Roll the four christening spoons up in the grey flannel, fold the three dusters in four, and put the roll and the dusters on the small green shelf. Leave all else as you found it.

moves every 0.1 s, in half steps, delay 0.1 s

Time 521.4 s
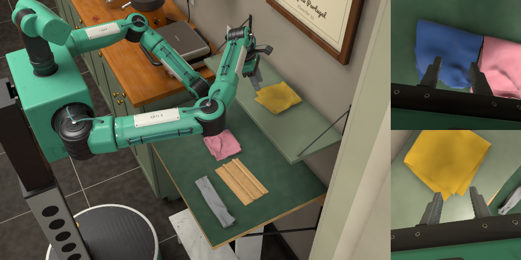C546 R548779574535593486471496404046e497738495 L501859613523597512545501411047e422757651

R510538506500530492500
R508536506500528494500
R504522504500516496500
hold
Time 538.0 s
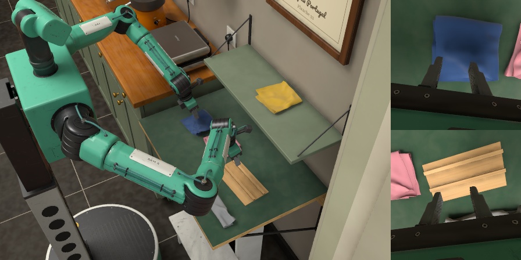C546 R523841535523597511545500411047e487767442 L483861621524597510545498411045e409758666

L545498465
L535502471506500502500
L525508477516500506503
L514516484518500508500
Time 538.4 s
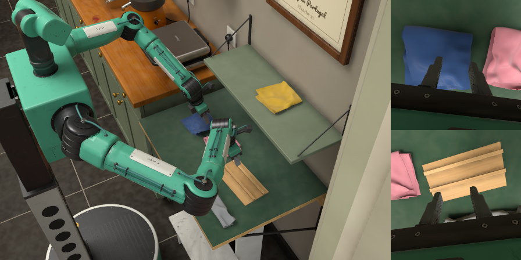C546 R523841535523597511545500411047e487767442 L494861613524597509545497411045e417760657

L510518490518500508500
L504510496
L498500498504500500500
hold
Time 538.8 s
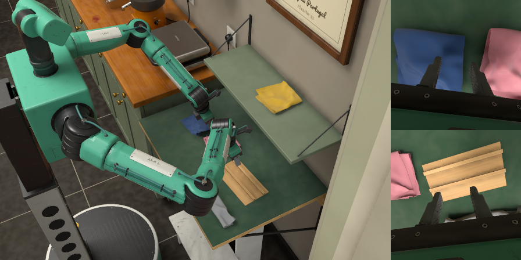C546 R523841535523597511545500411047e487767442 L497864610518596520545510411048e423762647

hold
hold
hold
L498500502
hold
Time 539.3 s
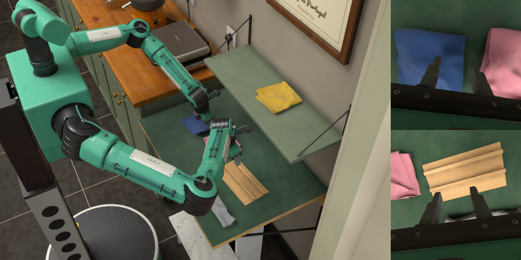C546 R523841535523597511545500411047e487767442 L497864610519596521545510411048e424762647

hold
hold
L496508500500494500500
L496518498500486500500
L494522494500484500500
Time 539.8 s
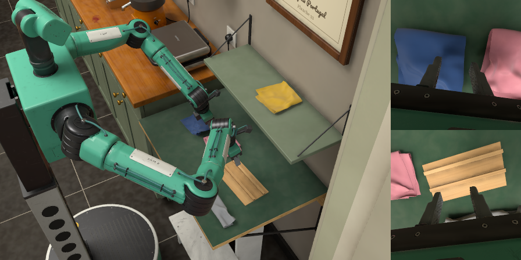C546 R523841535523597511545500411047e487767442 L497865611518596521546510412048e424763647

L496520494500486500500e508516480
L496514498500490500500
L496510500
L498508502
